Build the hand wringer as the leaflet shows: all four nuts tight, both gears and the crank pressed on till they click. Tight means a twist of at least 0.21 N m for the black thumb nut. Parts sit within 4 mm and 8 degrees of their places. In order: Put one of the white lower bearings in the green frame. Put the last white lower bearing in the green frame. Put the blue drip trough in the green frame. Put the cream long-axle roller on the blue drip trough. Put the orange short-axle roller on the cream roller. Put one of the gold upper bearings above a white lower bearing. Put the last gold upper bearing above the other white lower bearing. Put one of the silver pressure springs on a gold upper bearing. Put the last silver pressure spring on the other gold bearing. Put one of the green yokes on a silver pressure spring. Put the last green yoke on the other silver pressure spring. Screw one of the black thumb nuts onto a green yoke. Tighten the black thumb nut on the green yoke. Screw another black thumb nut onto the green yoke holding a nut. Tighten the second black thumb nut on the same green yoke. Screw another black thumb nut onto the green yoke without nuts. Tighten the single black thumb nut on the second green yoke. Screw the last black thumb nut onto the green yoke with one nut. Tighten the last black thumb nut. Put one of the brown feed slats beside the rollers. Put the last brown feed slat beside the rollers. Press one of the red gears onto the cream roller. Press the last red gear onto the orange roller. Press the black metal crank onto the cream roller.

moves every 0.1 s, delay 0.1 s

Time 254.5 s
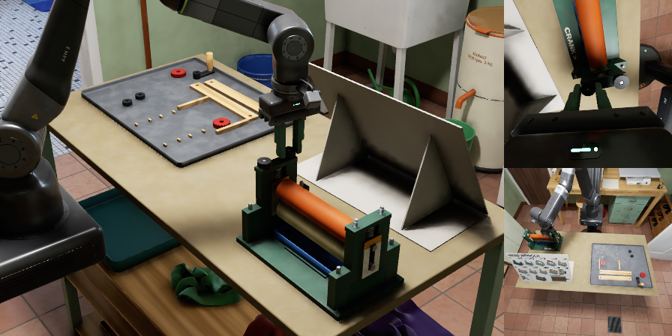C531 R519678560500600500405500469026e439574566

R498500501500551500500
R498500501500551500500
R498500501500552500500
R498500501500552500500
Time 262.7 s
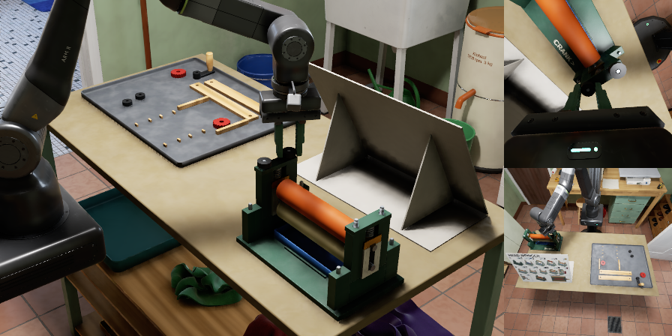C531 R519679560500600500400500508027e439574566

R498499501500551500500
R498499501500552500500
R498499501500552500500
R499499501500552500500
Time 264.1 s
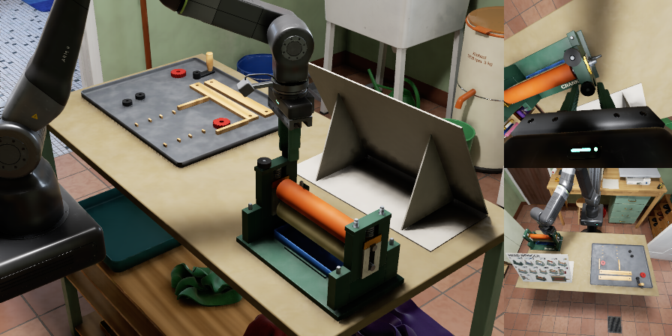C531 R519679560500600500466500594035e439574566

R498499500500496500500
R498499500500478500500
R498499500500459500500
R499499500500451500500
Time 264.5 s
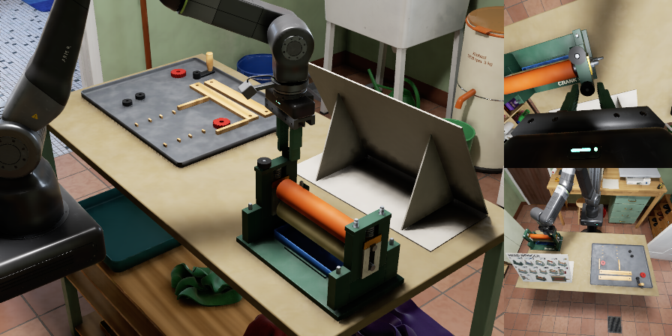C531 R519679560500600500438500579035e439574566

R499499500500450500500
R499499500500449500500
R498499500500449500500
R498499500500449500500
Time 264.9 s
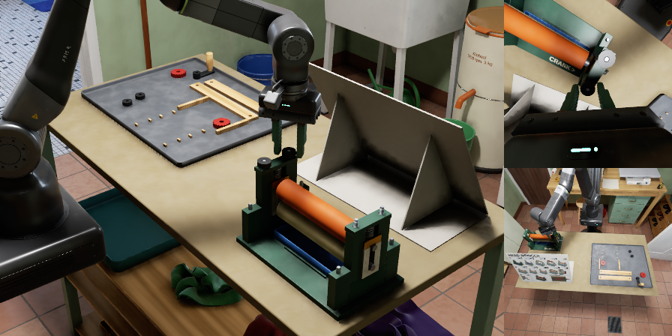C531 R519679560500600500401500514035e439574566

R498499500500449500500
R499499500500450500500
R499499500500450500500
R499499500500449500500
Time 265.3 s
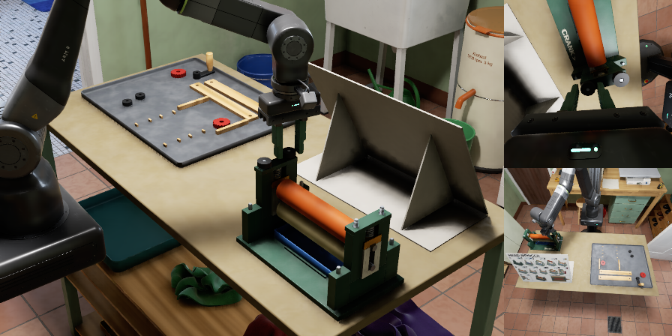C531 R519679560500600500419500442035e439574566

R498499500500449500500
R498500500500449500500
R499500500500449500500
R499499500500449500500
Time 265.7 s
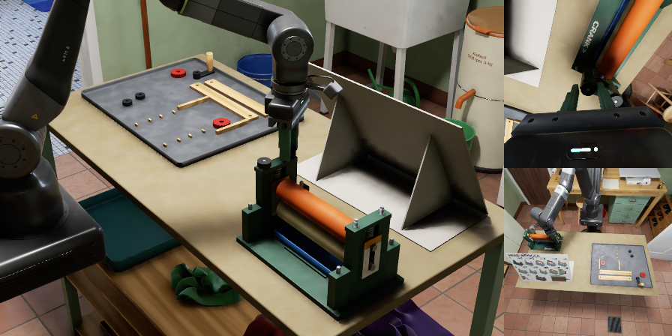C531 R519679560500600500483500402035e439574566

R499499500500449500500
R498499500500450500500
R498499500500450500500
R498499500500449500500
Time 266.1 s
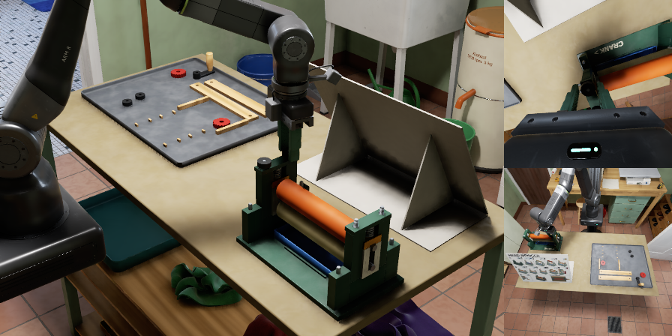C531 R519679560500600500556500417035e439574566

R499499500500449500500
R499499500500449500500
R499499501500453499500
R498499501500471499500
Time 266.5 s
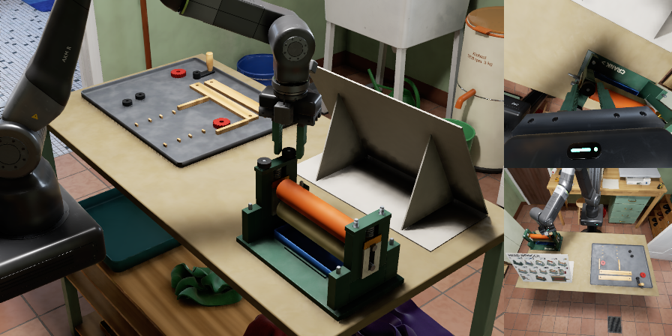C531 R519679560500600500597500477035e439574566

R498499500500489500500
hold
R499499500500501500465
hold
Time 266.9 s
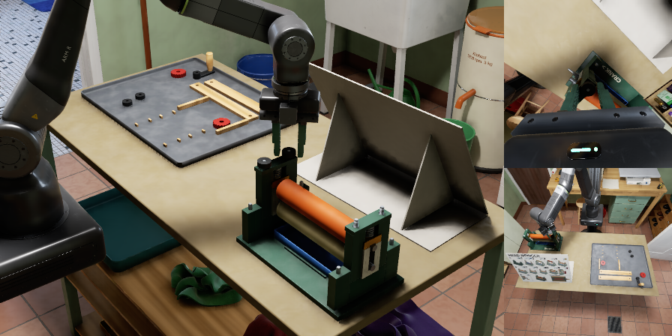C531 R519679560500600500599500486035e439574566

hold
hold
hold
hold
R498499500500503500500
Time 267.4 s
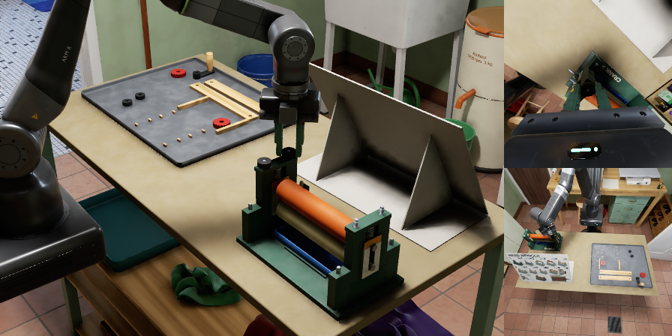C531 R519679560500600500599500486027e439574566

R498499500500522500500
R498499500500543500500
R498499500500552500500
R498499500499554500500
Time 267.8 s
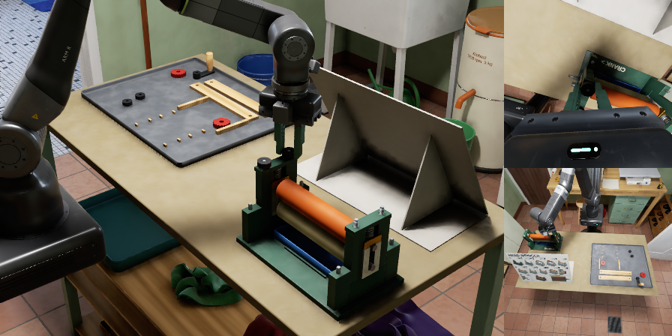C531 R519679560500600500578500438027e439574566

R498499500499554500500
R498499500500554500500
R498499500500554500500
R498499500500554500500
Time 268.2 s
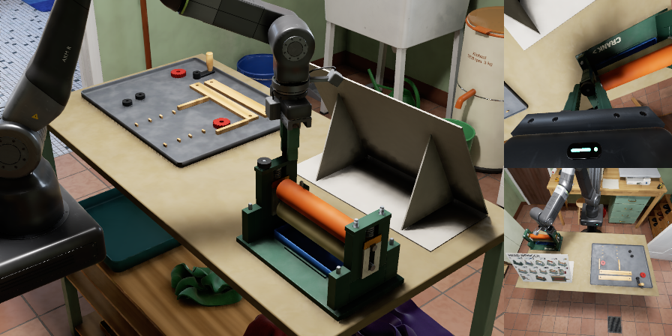C531 R519679560500600500508500400027e439574566

R498499500500554500500
R498499501500554500500
R498499501500554500500
R498499501500555500500
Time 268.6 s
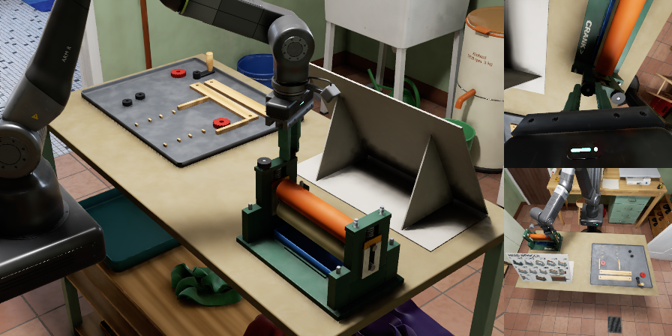C531 R519679560500600500433500426027e439574566

R498499501500555500500
R498499501500554500500
R498499501500554500500
R498499501500554500500
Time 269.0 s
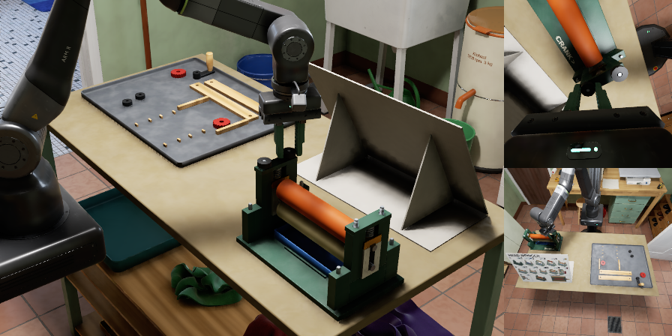C531 R519679560500600500400500498027e439574566

R498499501500554500500
R498499501500553500500
R498499500500543500500
R498499500500533500500
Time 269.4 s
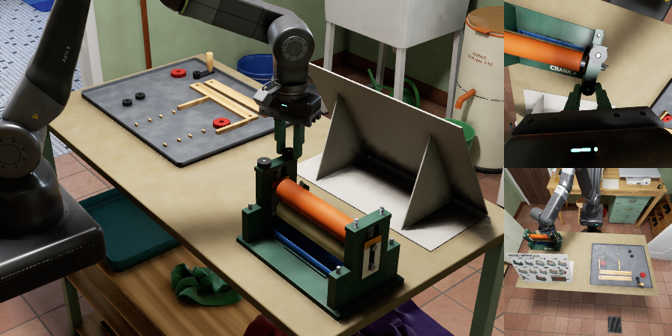C531 R519679560500600500424500565027e439574566

R498499500500524500500
R498499500500516500500
R498499500500509500500
hold
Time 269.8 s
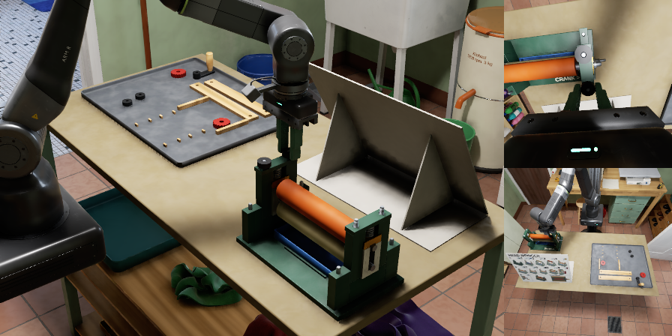C531 R519679560500600500443500582027e439574566

hold
R498499501500507500500
R498499501500513500500
R498499501500509500500
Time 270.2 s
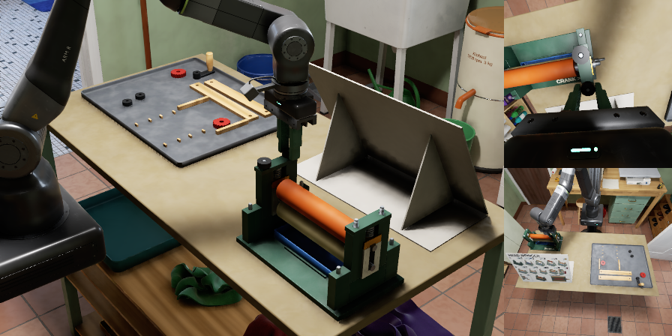C531 R519679560500600500451500587026e439574566

hold
hold
R498499500500501500510
R498499500500501500509
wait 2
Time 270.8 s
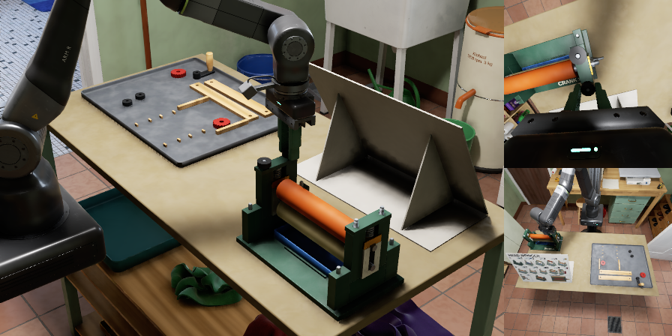C531 R519679560500600500453500589030e439574566

hold
hold
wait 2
R496486504500498500500
R492475509500495500500
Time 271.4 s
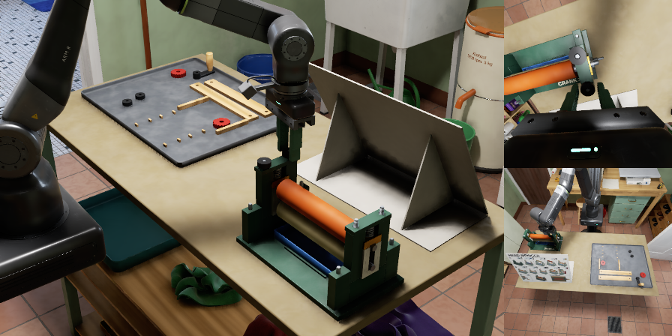C531 R519678560500600500454500589035e438573566

R481480523500490500500
R471494536500485500500
R467502542500482500500
R467505543500481500500
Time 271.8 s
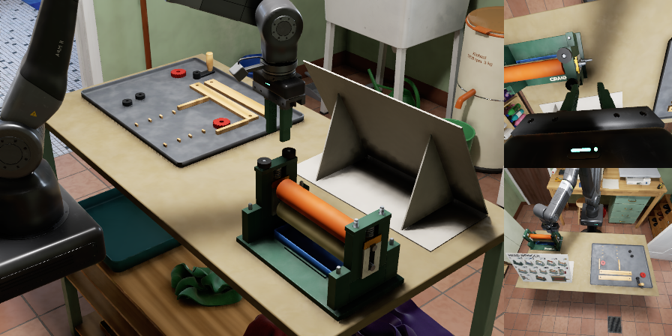C531 R510672572500600500439500579035e428569570

R467507542501481500500
R467508542501482500500
R467508542500482500500
R467509542500482500500
